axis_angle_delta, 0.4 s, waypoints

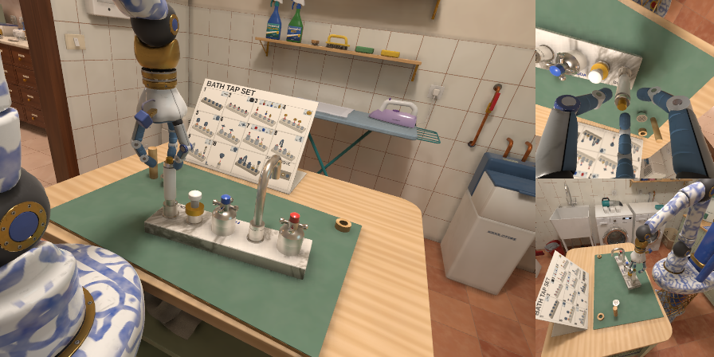R 392 70 180, 8 0 -100, 11 99 1, 42, tips 0 -29 146, 25 14 147, -25 15 147. Base. Camera -48 -334 440, 84 33 -44, 42 -90 13

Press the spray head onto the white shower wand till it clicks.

position: 5.3 4.9 0.8; rotation: 0.01 1.00 -0.04 2.0; gripper: 5.0; thumb: 0.0 -0.5 0.0; index: 0.5 0.3 0.0; middle: -0.5 0.2 0.0
